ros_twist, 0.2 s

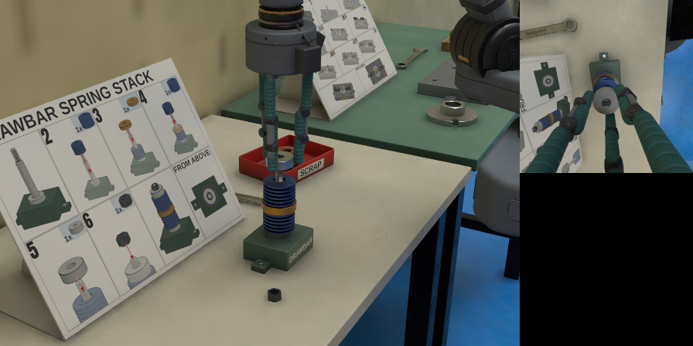R 440 199 171, 0 0 -100, -81 -59 0, 41. Camera -71 1151 631, 45 -79 -41, -87 -50 0

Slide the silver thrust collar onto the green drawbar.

twist: {linear: {x: 0.002, y: 0.003, z: -0.018}, angular: {x: 0.00, y: 0.00, z: 0.00}}
gripper: {position: 0.002}
